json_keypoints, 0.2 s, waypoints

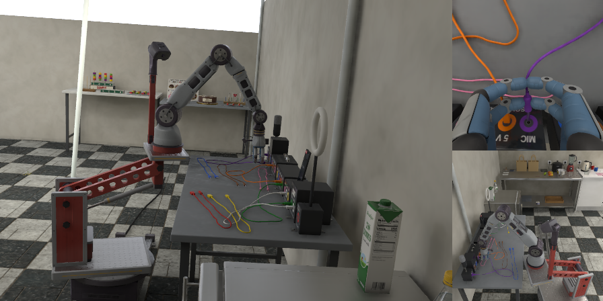R 749 -201 846, 2 -6 -100, 26 96 -6, 0, tips 18 -7 131, 18 6 131, -18 12 131, -18 -13 131. Base. Camera -94 -2401 1420, 28 94 -21, 96 -27 7
{"arm": {"points": [745.7, -193.4, 966.0, 745.9, -210.8, 846.8, 751.2, -191.5, 845.7], "thumb": [18.0, -7.2, 131.1], "index": [18.4, 5.5, 131.4], "middle": [-18.4, 11.9, 130.5], "ring": [-18.4, -12.6, 130.6]}, "base": [0.0, 0.0, 0.000]}

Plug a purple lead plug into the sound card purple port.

{"arm": {"points": [751.8, -194.9, 965.8, 752.0, -212.4, 846.7, 757.2, -193.1, 845.5], "thumb": [18.1, 14.8, 112.1], "index": [18.4, -27.0, 100.9], "middle": [-18.4, -19.1, 104.0], "ring": [-18.4, 18.9, 104.1]}, "base": [-0.1, -0.1, 0.000]}
